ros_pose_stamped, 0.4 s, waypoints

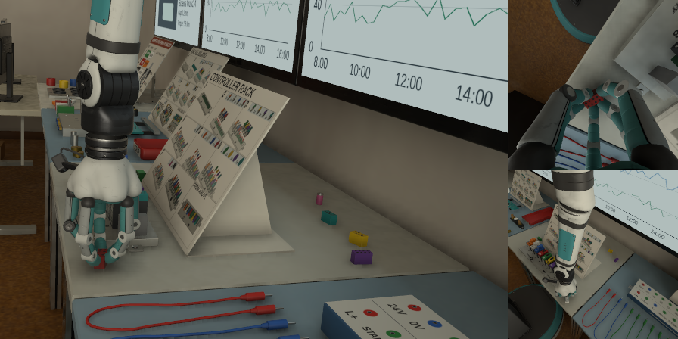R 207 -306 802, 0 0 -100, 96 -27 0, 13, tips 0 -14 146, 21 -7 146, 8 12 146, -7 12 146, -21 -7 146. Base. Camera 124 -1185 1160, 32 92 -24, 95 -31 9
pose: {position: {x: 0.2066, y: -0.3061, z: 0.8021}, orientation: {x: -0.797, y: -0.603, z: 0.000, w: 0.001}}
gripper: {position: 0.0127}
thumb: {thumb_x: 0.0000, thumb_y: -0.0142, thumb_z: 0.1463}
index: {index_x: 0.0211, index_y: -0.0066, index_z: 0.1460}
middle: {middle_x: 0.0081, middle_y: 0.0123, middle_z: 0.1457}
ring: {ring_x: -0.0074, ring_y: 0.0120, ring_z: 0.1456}
little: {little_x: -0.0214, little_y: -0.0066, little_z: 0.1456}
base: {forward: 0.0000, left: 0.0000, turn_left: 0.000}

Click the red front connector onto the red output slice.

pose: {position: {x: 0.2071, y: -0.3058, z: 0.8119}, orientation: {x: -0.797, y: -0.603, z: 0.000, w: 0.001}}
gripper: {position: 0.0000}
thumb: {thumb_x: 0.0000, thumb_y: 0.0061, thumb_z: 0.1332}
index: {index_x: -0.0057, index_y: 0.0019, index_z: 0.1284}
middle: {middle_x: -0.0063, middle_y: -0.0100, middle_z: 0.1269}
ring: {ring_x: 0.0071, ring_y: -0.0113, ring_z: 0.1269}
little: {little_x: 0.0050, little_y: 0.0007, little_z: 0.1294}
